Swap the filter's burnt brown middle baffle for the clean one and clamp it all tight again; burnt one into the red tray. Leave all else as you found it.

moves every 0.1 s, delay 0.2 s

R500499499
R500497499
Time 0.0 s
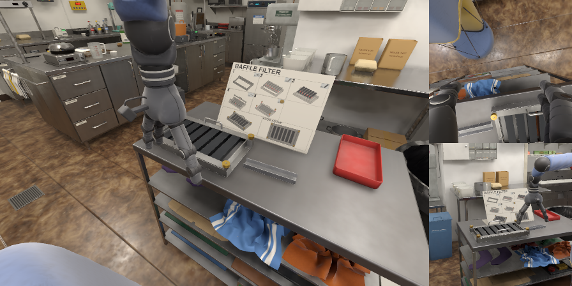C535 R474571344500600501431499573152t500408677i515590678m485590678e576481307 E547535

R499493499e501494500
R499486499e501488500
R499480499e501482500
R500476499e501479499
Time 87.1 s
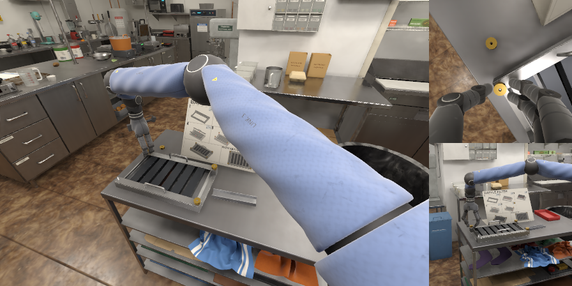C535 R414642442500600500543500410030t500472677i515526678m485525678e496537371 E491535

R500499498500552500500
R500499498500551500500
R500499498500549500500e489512496
R500500498499549500500e490509496
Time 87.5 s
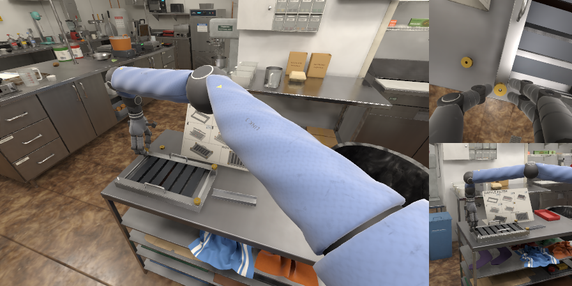C535 R414642442500600500477500403030t500472677i515526678m485525678e497542372 E491535

R500498498500549500500e493506497
R501499498500550500500e493505497
R501499498500549500500e493505497
R500498499500549501500e493502497
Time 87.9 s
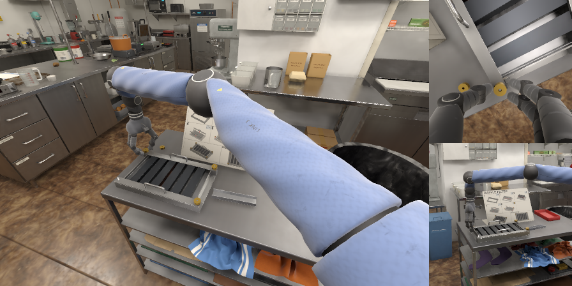C535 R414642442500600500414500449030t500472677i515526678m485525678e496544372 E491535

R500499499500549501500
R501499498500549500500e495506498
R501499498500549500500e493504497
R500499498500549500500e494501497
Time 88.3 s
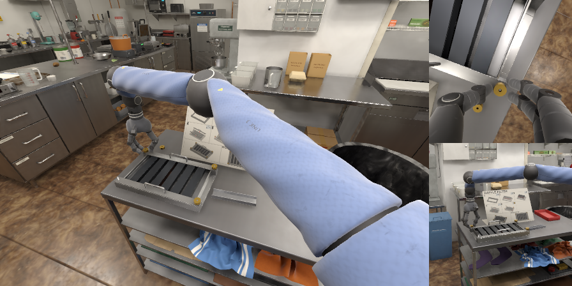C535 R414642442500600500400500509030t500472677i515526678m485525678e497544372 E491535

R500499498500549501500
R500498498500549501500e495503498
R501499498500549501500
R500499498500549500500e493504497
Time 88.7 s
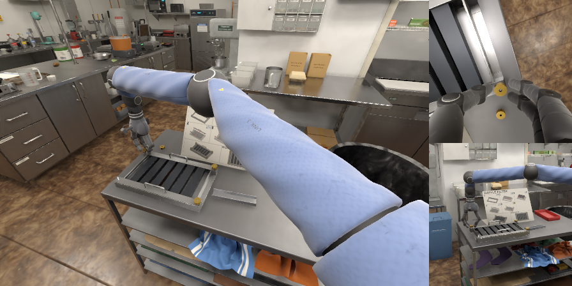C535 R414642442499600500431500572030t500472677i515526678m485525678e497544372 E491535

R501499498500550500500e493504497
R500499498500549500500e491503496
R500499498500543501500e495503498
R500498498500525501500
